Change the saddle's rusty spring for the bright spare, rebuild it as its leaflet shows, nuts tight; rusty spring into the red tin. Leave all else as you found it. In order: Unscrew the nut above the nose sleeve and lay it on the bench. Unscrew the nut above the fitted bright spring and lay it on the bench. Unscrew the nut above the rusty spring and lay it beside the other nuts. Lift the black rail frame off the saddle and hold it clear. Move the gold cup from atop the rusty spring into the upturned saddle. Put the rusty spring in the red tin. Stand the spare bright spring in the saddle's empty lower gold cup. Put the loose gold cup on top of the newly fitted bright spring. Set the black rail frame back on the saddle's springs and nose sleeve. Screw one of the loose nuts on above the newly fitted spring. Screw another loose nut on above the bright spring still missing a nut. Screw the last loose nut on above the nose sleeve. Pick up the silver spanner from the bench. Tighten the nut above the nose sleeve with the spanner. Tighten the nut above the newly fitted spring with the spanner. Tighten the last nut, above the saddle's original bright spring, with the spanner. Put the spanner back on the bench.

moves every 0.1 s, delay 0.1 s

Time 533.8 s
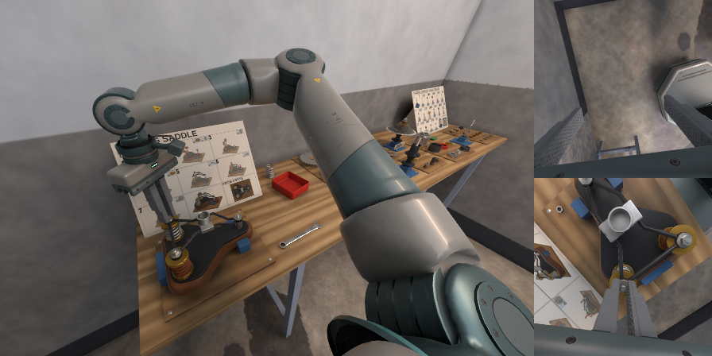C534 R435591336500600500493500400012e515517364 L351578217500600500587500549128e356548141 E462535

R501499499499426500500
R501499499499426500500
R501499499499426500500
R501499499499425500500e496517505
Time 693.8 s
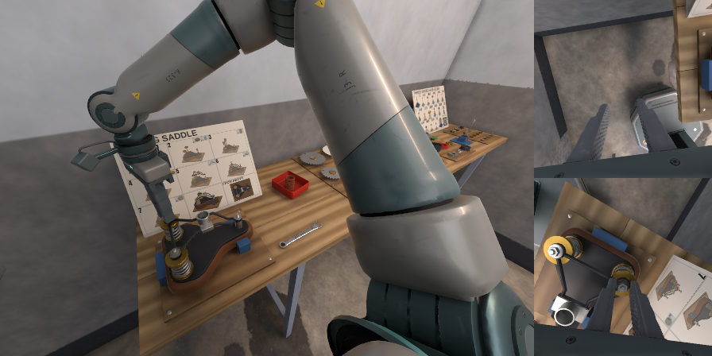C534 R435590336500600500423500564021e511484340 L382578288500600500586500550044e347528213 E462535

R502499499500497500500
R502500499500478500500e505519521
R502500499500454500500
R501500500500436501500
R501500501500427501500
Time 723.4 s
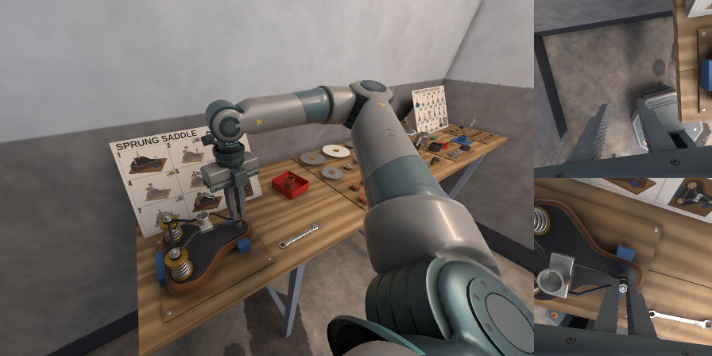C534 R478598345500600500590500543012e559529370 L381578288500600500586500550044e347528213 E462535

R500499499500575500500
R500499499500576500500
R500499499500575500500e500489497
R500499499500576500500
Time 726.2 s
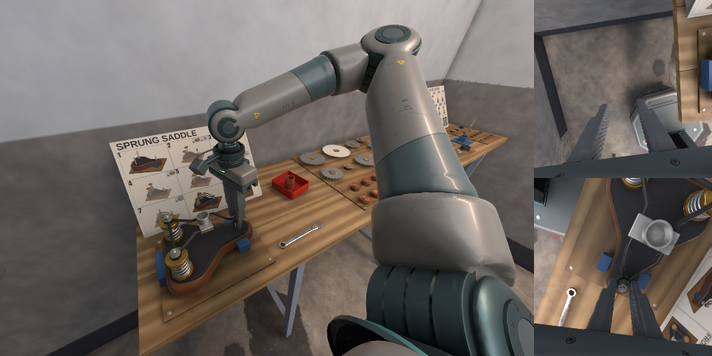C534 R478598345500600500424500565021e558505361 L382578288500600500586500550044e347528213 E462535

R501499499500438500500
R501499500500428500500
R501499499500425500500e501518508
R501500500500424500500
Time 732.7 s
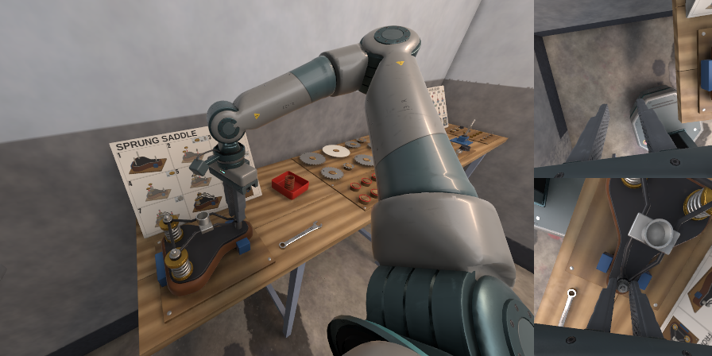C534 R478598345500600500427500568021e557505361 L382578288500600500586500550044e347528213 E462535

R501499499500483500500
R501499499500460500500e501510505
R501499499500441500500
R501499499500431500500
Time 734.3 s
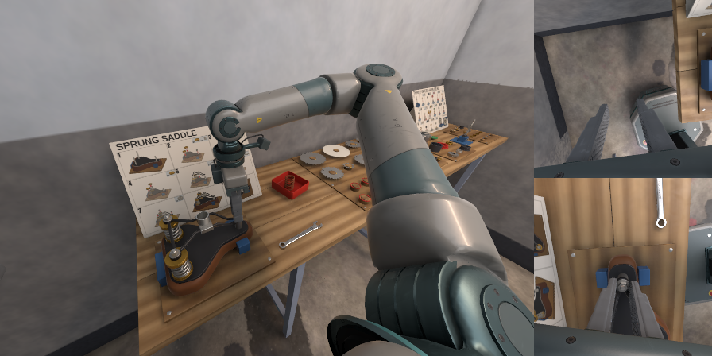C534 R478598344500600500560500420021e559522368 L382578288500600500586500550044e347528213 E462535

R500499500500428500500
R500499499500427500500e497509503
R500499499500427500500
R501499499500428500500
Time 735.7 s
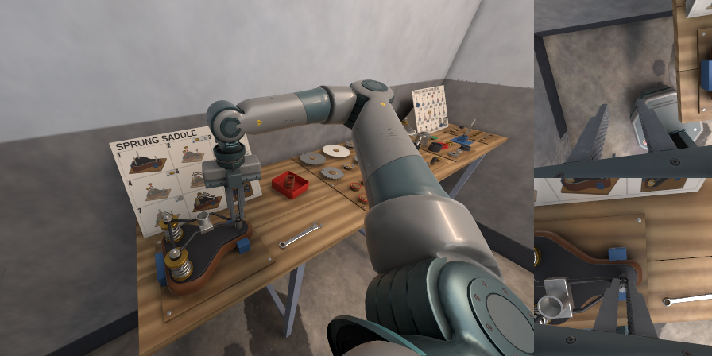C535 R478598344500600500596500529012e559529370 L382578288500600500586500550044e347528213 E462535

hold
R500499499500507500500e498496499
R500499499500528500500
R500499499500550500500
R500499499500565500500e499489497
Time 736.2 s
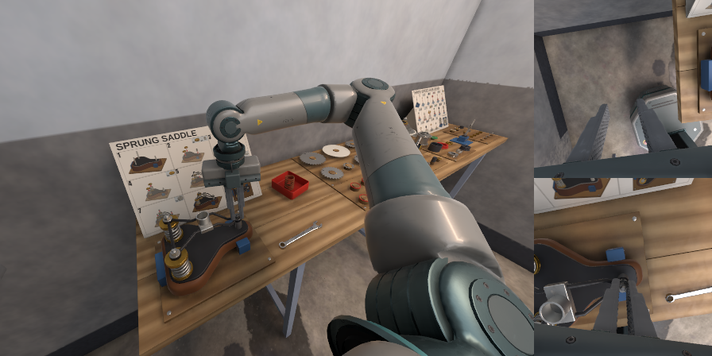C534 R478598345500600500600500495012e559527370 L382578288500600500586500550044e347528213 E462535

R501499499500571500500
R501499499500573500500
R501499499500573500500e498488496
R500499499500573500500
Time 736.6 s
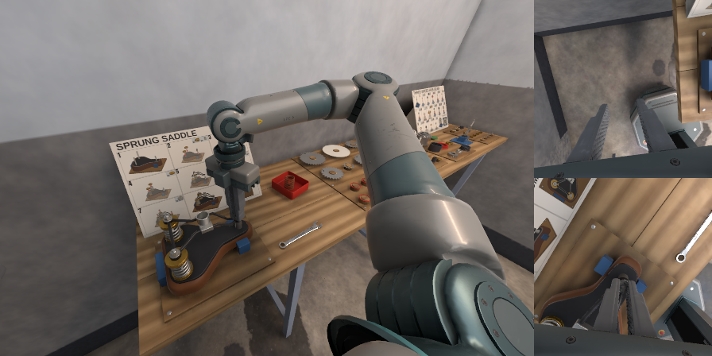C534 R478598345500600500571500430012e560524369 L382578288500600500586500550044e347528213 E462535

R500499499500573500500
R500499499500573500500e497488496
R500499499500573500500
R500499499500573500500e498485495
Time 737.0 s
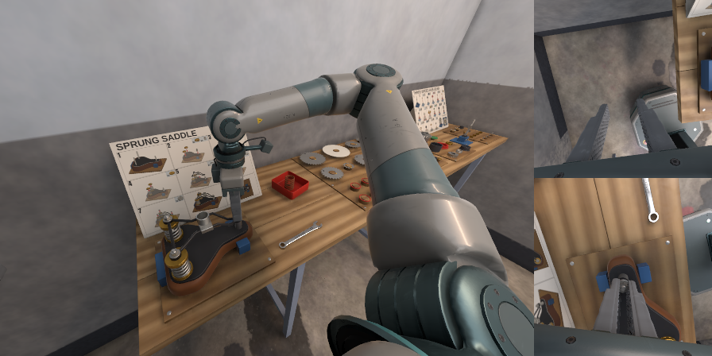C534 R478598345500600500495500400012e559520367 L382578288500600500586500550044e347528213 E462535

R500499499500573500500
R501499499500573500500e497486495
R501499499500573500500
R501499499500574500500e497485494
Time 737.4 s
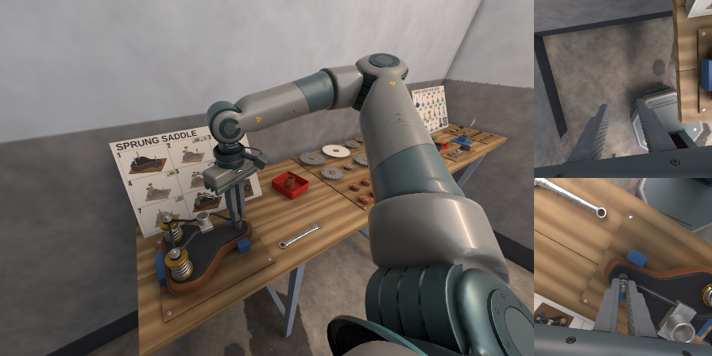C534 R478598345500600500423500437012e559515366 L382578289500600500586500550044e347528213 E462535

R500499499500575500500
R500499499500563500500
R500499499500541500500
hold
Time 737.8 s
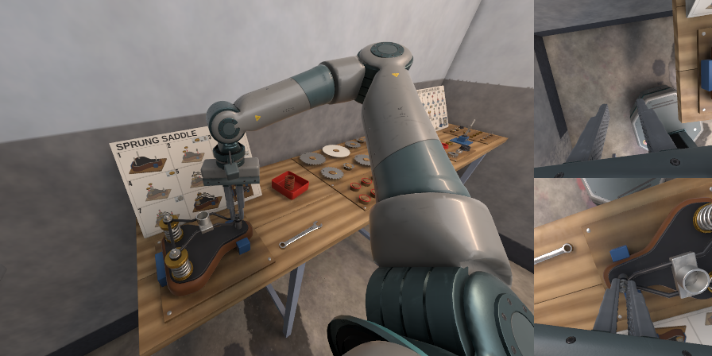C534 R478598345500600500400500504012e558511364 L382578288500600500586500550044e347528213 E462535

hold
hold
hold
R500499499500501501514
hold
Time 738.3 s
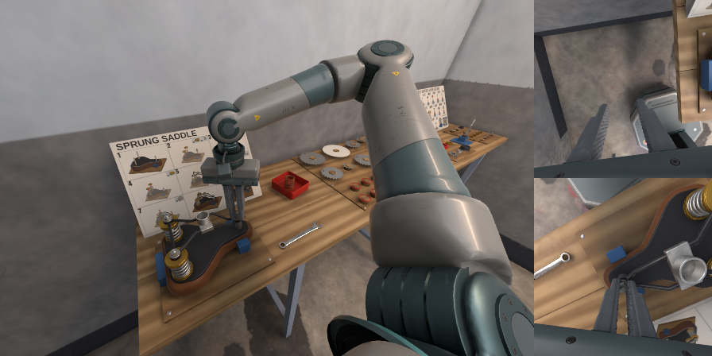C534 R478598344500600500400500509024e558511364 L382578288500600500586500550044e347528213 E462535

hold
hold
hold
hold
R501494499500501500504 L495499496
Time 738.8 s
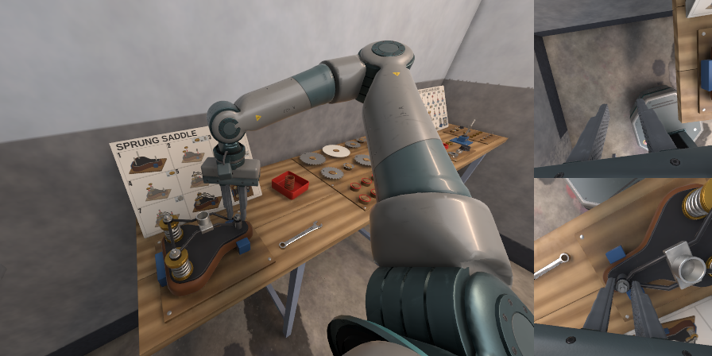C534 R478598344500600500400500509026e559511364 L382578288500600500586500550044e347528213 E462535

R503488499500502500500e501493496 L488499492
R509483500500506500500 L476499485
R519482501500510500500 L468499480
R535488503500516500500 L468499480
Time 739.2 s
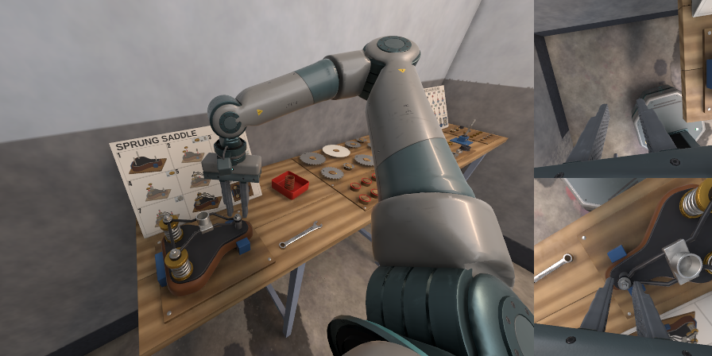C534 R482593345500600500401500517030e562509362 L374578284500600500586500550044e346530208 E462535

R549496506500521500500 L475499484
R558505508500525500500 L486499490
R562512508500527499500 L495499496
R562517507500527499500e562541490
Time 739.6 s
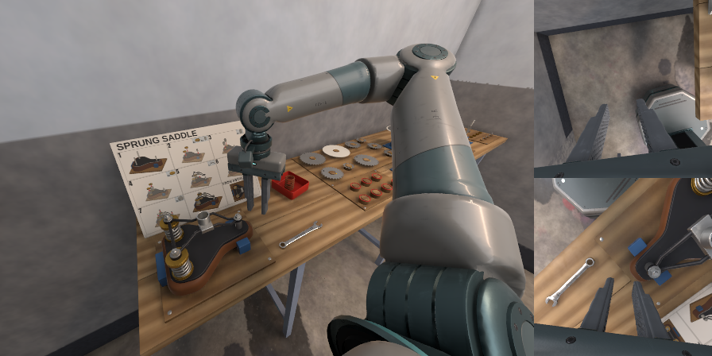C534 R497594347499600500408499540030e581515359 L368578281500600500586500550044e345531202 E462535

R562521507500528499500e562548487
R561525506500528499500e561559485
R559528507500527499500
R553531506500526499500
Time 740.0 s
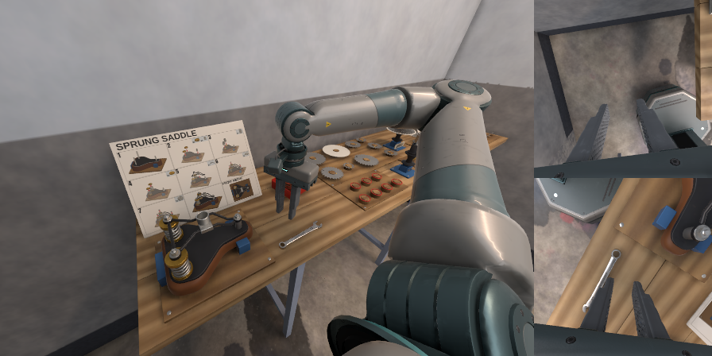C534 R519603350499600500428499570030e603533354 L368578281500600500586500550044e344531202 E462535

R544531505500523499500
R530528503500518499500
R518521501501512499500
R508512500501507499500
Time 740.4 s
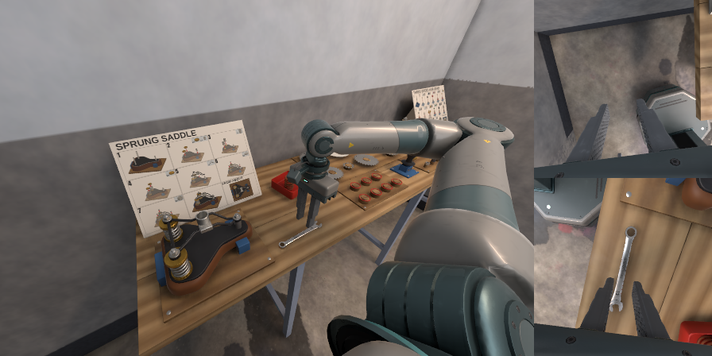C534 R529612351499600500444500583030e614546347 L368577281500600500586500550044e344531202 E462535

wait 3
R500499499
hold
hold
L500499498
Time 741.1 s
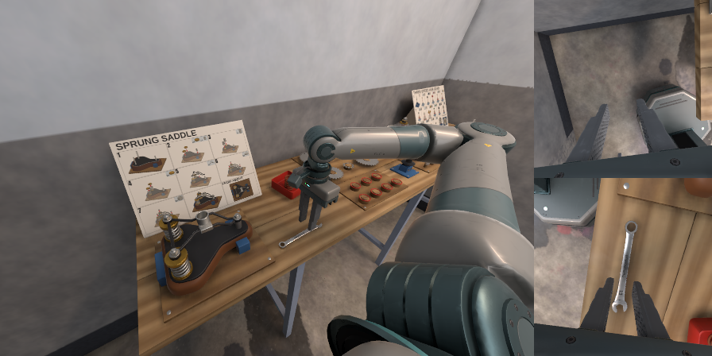C534 R530613351500600500445500584030e615547347 L368577281500600500586500550044e344531202 E462535

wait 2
R500504499
R500510499 L500500499
R500519499
R500524499
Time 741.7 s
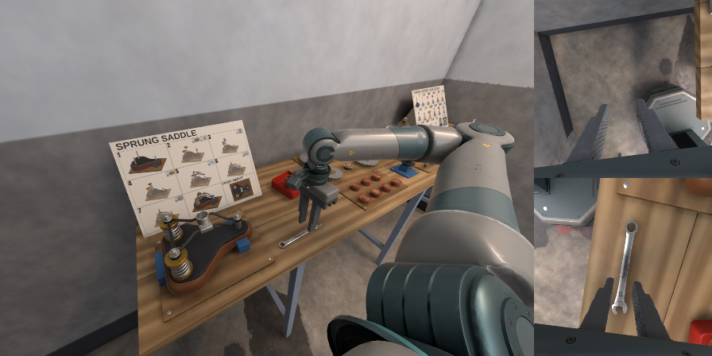C534 R530616351500600500445500584030e614547347 L368578281500600500586500550044e344531202 E462535

R500523499e497508503
R500517499
R500509499
hold
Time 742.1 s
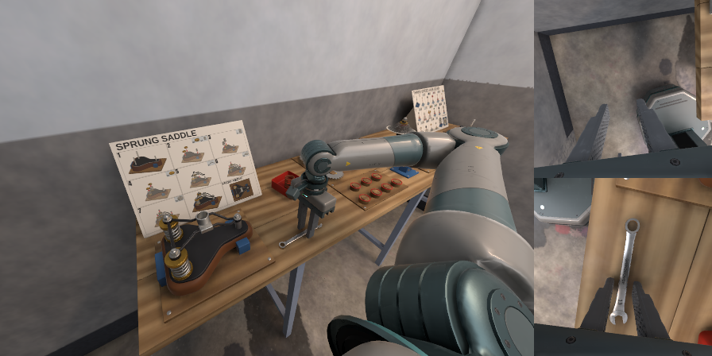C534 R529623351500600500445500584030e614550348 L368578281500600500586500550044e344531202 E462535

hold
hold
R500499499500500500470
hold
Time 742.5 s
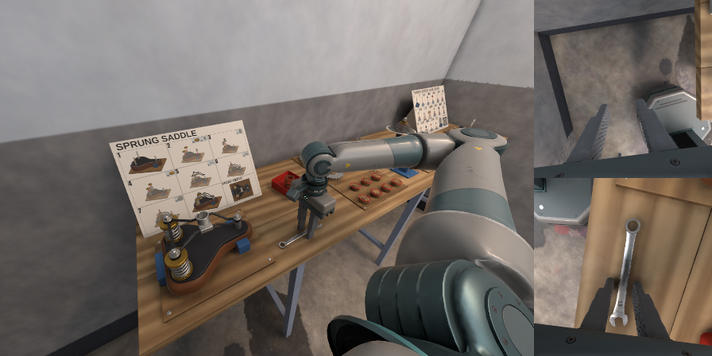C534 R529623351500600500445500584014e614550348 L368578281500600500586500550044e344531202 E462535

hold
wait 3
R501494499500498500500
R500486499500493500500
R498474500500478500500
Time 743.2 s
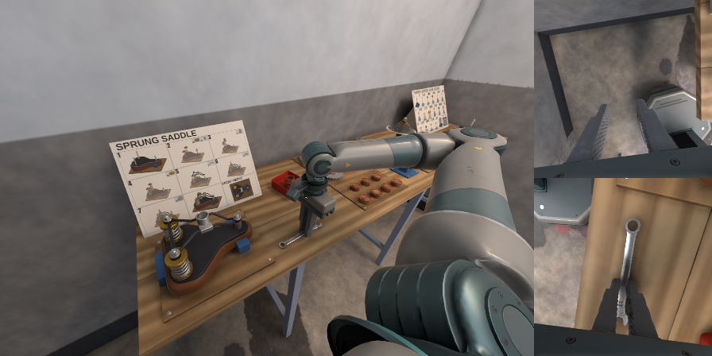C534 R530622351500600500443500582013e614550347 L368578281500600500586500550044e344531202 E462535

R496464501500462500500
R492456502500448500500
R487452503500441500500
R482451503500437500500e479473513
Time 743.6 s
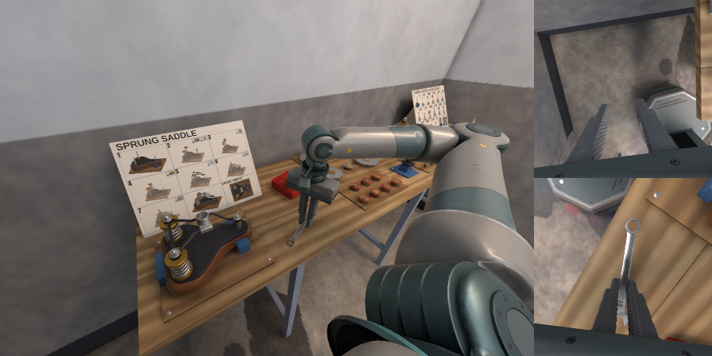C534 R527607352500600500407500536013e612546349 L368578281500600500586500550044e344531202 E462535

R479452504500436500500e475470514
R475454505500435500500e473466514
R472456506500435500500
R469458507500435500500
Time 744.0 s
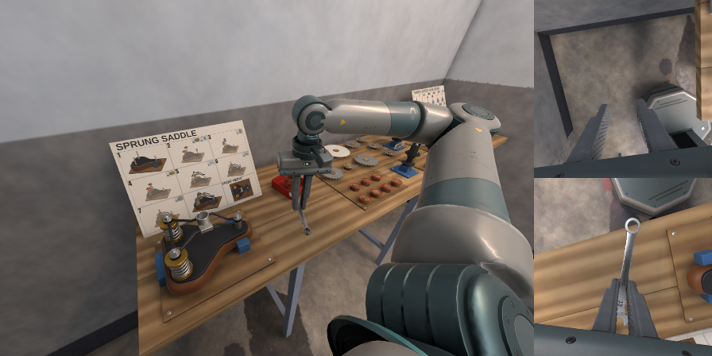C534 R518592354500600500407500463013e604535353 L368578281500600500586500550044e344531202 E462535

R466460508500435500500
R464463508500435500500e462473515
R461466509500435501500e460475514
R458470510500435501500e457477514
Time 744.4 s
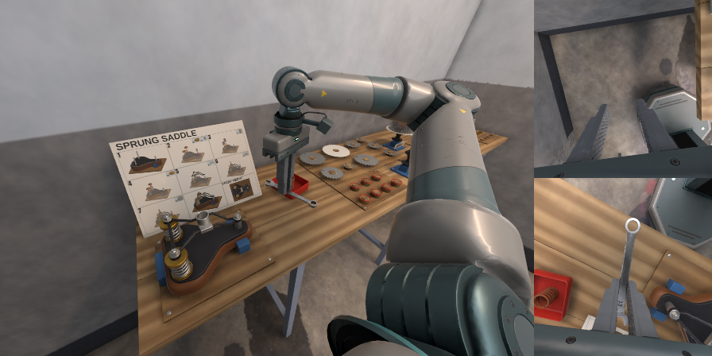C534 R506580358500600500457500410013e592526358 L368578281500600500586500550044e345531202 E462535

R456475510500435501500e454482515
R453484511500435501500e452488516
R453493511500435501500e451494516
R455508511501435501500e455503516
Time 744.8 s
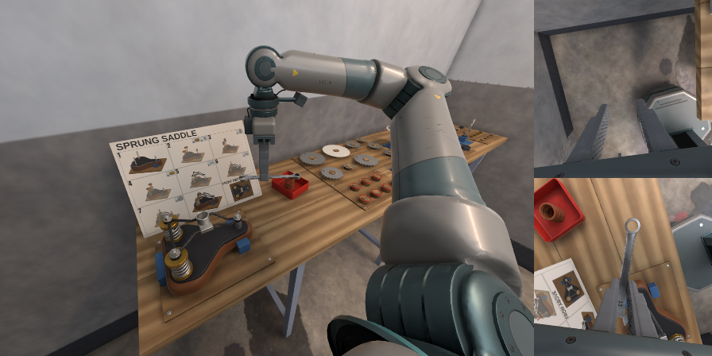C534 R493575361500600499521499402013e577521363 L368578281500600500586500550044e345531202 E462535

R460522510501435501500e460511515
R470535507501435501500e470520514
R480542505500437500500e479526513
R489542502500444500500e488525510
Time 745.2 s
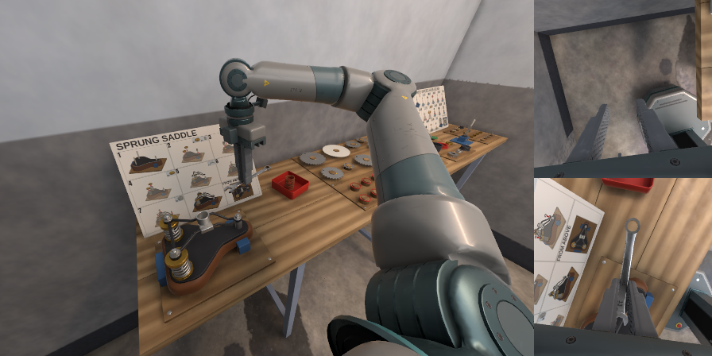C534 R481586364501600500587499450013e566526368 L368578281500600500586500550044e345531202 E462535

R495537501500454500500
R498529499500470501500
R500520499
R501511499
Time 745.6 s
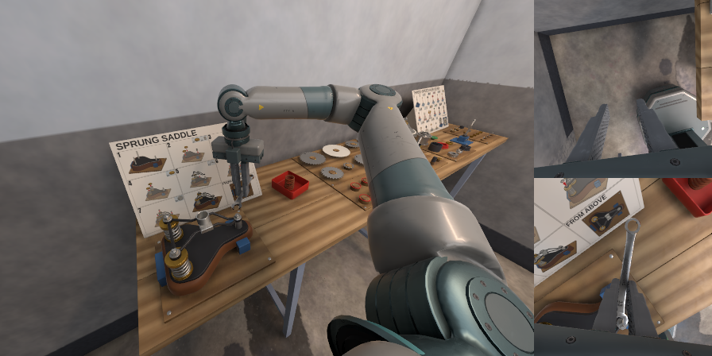C535 R480596364500600499598500482013e564532370 L368578281500600500586500550044e345531202 E462535

R501504499
R501501499
hold
hold
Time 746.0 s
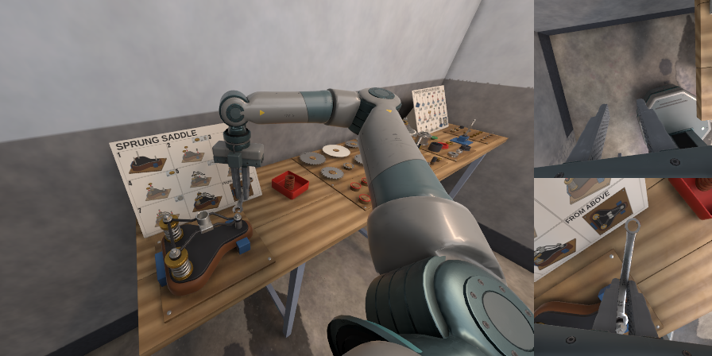C535 R480597364500600499598500482013e565533370 L368578281500600500586500550044e345531202 E462535

hold
R501499497500501500500
R501499495500502500500
R501499494
R501499494
R502500495500502500500
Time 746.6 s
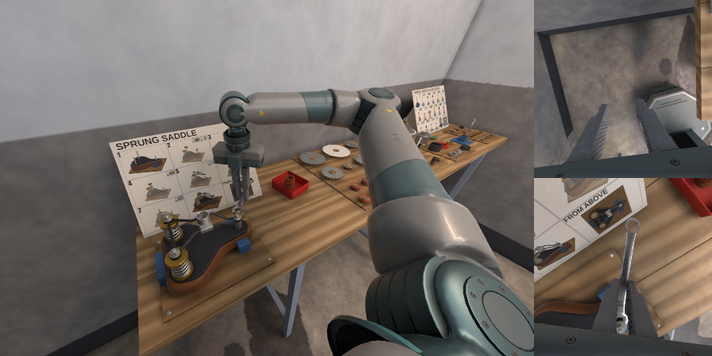C534 R480597363500600499598500480013e565533370 L368578281500600500586500550044e345531202 E462535

R503500495500503500500
R505499496500505500500
R506499495500507500500
R506499493500509500500
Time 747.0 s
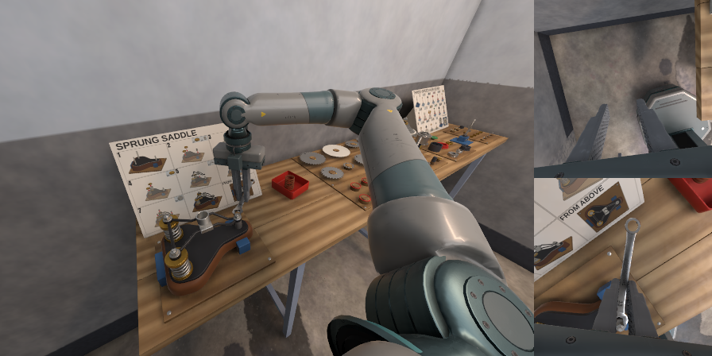C535 R481597362500600500597500477013e566533370 L368578281500600500586500550044e345531202 E462535

R506499491500509500500
R506499490500509500500
R505499490500509499500
R504499493500507499500
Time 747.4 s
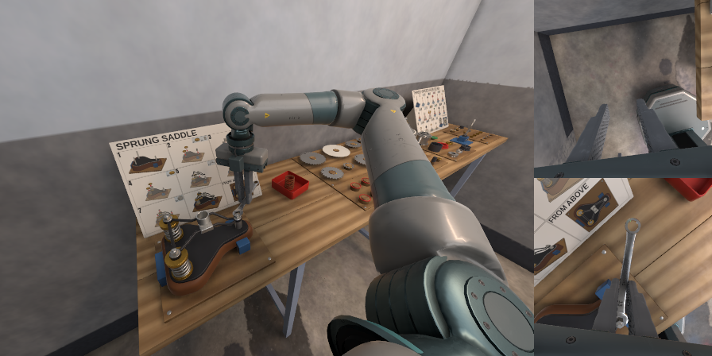C534 R483597360500600500594500466013e567533370 L368578281500600500586500550044e345531202 E462535

hold
R501499497
hold
hold
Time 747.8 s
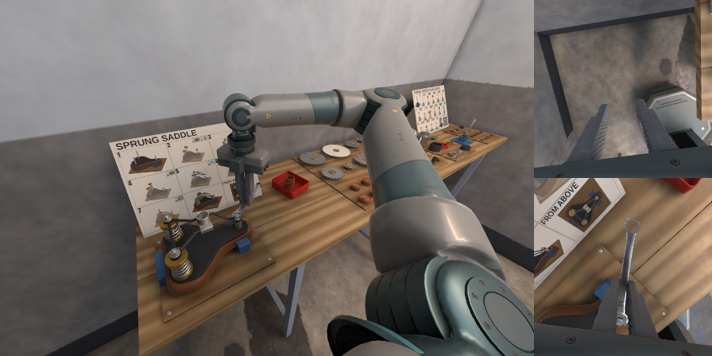C535 R483597359500600500592500462013e567533369 L368578281500600500586500550044e345531202 E462535

R503498497500504500500
R505498496500509500500
R508498494500516500500e505497498
R510498492499521499500e506496498
R511498491499524499500e507497498
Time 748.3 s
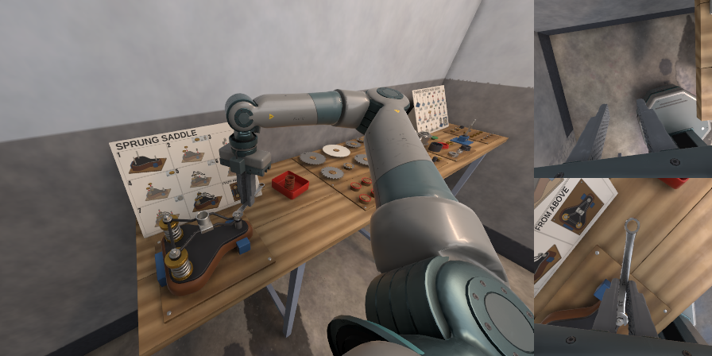C535 R485598358499600501587501450013e570532369 L368578281500600500586500550044e345531202 E462535

R511498490499525499500e507497498
R511498489499526499500
R511498488499527499500
R510498487499527500500
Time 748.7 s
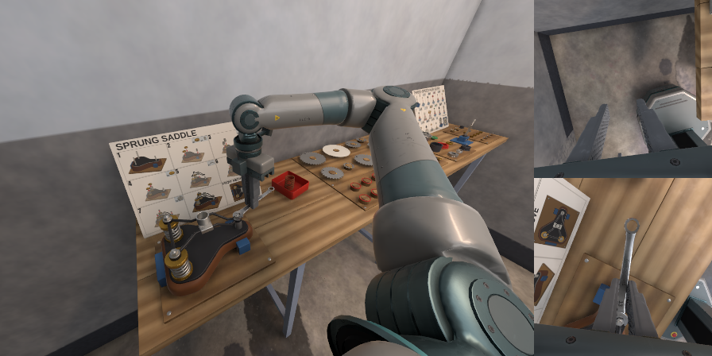C535 R488598355500600501570501429013e572532368 L368578281500600500586500550044e345531202 E462535

R509498487499527500500
R508498486498527500500
R507498485498527500500
R506498485498527500500e503495498
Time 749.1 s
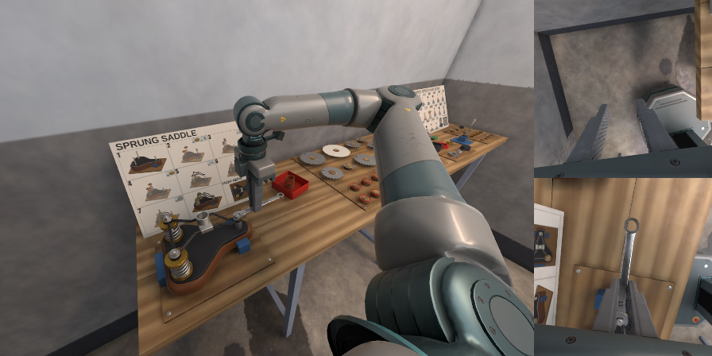C535 R491598352500600501544501410013e574531367 L368578281500600500586500550044e345531202 E462535

R505498484498528500500
R504498484499528500500 L500499498
R503498483499528500500
R502498483499528500500
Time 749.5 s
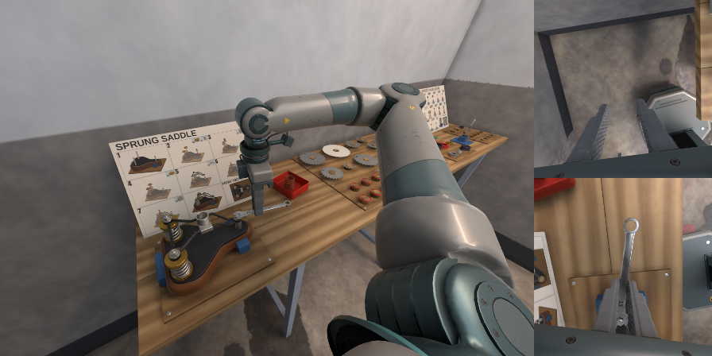C535 R492598348500600501521501402013e575530366 L368578281500600500586500550044e344531201 E462535

R501498483499528501500
R500498483498529501500
R499498482498529501500e496493499
R498498482498529501500
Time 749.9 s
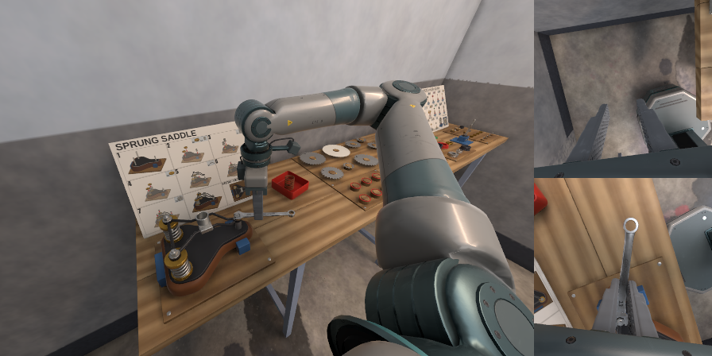C535 R493598344500600501490501401013e574528366 L368578281500600500586500550044e344531201 E462535

R496498483498529501500
R495498483498529501500
R494498483498529501500
R493498483498530501500
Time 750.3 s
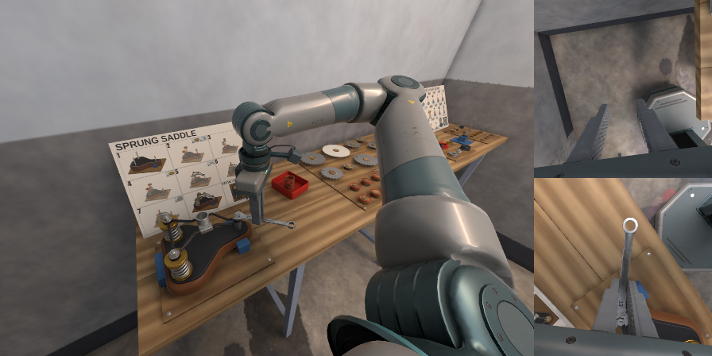C535 R492598340501600501463501407013e572526366 L368578281500600500586500550044e344531201 E462535

R492498483499530501500
R490498484499530501500e488489500
R490498485499530501500
R490498486498527501500
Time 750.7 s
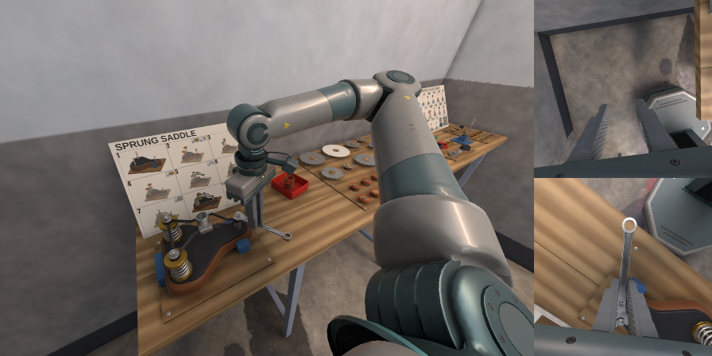C535 R491598337501600502442502419013e568523366 L368578281500600500586500550044e344531201 E462535

R490498488498522501500
R492498491498516501500
hold
hold
